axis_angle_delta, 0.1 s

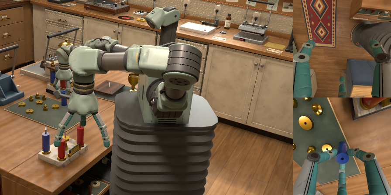R 451 -676 88, 0 0 -100, -100 -2 0, 30, tips 0 -23 146, 20 12 147, -20 12 146. L 327 363 416, 0 0 -100, 0 -100 0, 142, tips 0 82 147, 71 -41 147, -71 -41 147. Base. Camera 314 1382 1019, -15 -90 -41, -99 12 9

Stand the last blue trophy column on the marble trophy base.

right position: -0.1 0.0 -1.0; rotation: -0.62 -0.63 0.47 0.1; gripper: 2.8; thumb: 0.0 0.2 -0.1; index: -0.2 -0.1 -0.1; middle: 0.2 -0.1 -0.1
left position: 0.0 0.0 0.0; rotation: -0.70 -0.71 -0.06 0.1
base: 0.0 0.0 0.0
